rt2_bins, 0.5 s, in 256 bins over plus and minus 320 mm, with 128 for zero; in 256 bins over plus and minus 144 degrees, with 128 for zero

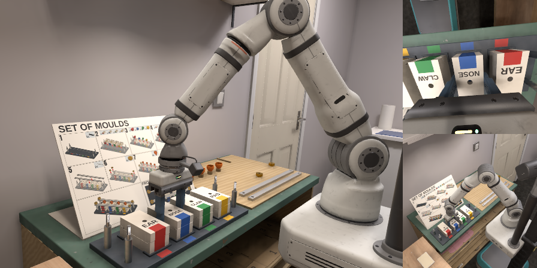R 394 344 935, -1 0 -100, -2 100 0, 58. Base. Camera -123 848 1286, 64 -75 -18, -75 -66 6

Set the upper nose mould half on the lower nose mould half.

0 128 128 128 128 128 128 86 128 128 128
